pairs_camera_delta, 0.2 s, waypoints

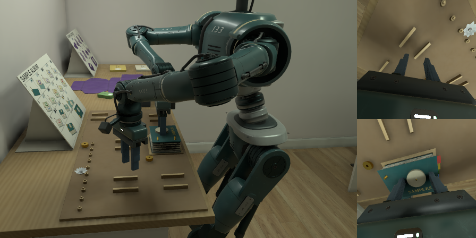R -60 33 1184, -4 93 36, -14 -36 92, 62. L -138 123 926, -4 93 37, -62 -31 72, 40. Base. Camera 527, 3 -93 -36

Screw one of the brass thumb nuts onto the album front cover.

R: position x=-2 y=-15 z=-6 grip=-22 | L: position x=+0 y=+0 z=+0 rotation rx=-0.2 ry=+0.5 rz=+0.2 | base forward=+0 left=+0 turn_left=+0.0
